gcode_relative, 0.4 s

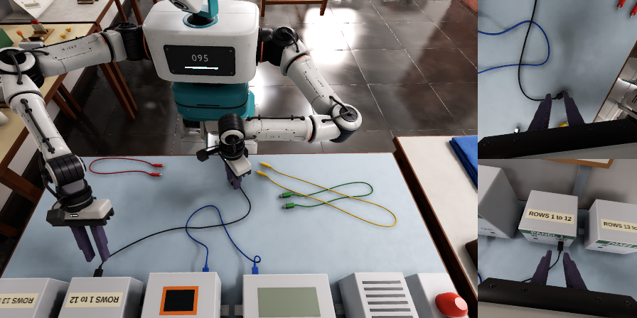R 649 -236 866, 50 5 -86, 7 -100 -2, 30. L 382 109 837, 0 0 -100, -82 -58 0, 30. Base. Camera 781 160 1544, -57 -5 -82, -7 100 -1

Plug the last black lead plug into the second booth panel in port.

T1 G91 G1 X-85.0 Y46.9 Z38.9 A11.4 B0.5 C-2.4 S29.8
T2 G91 G1 X-11.0 Y-5.8 Z0.1 A0.0 B0.0 C-31.6 S29.8
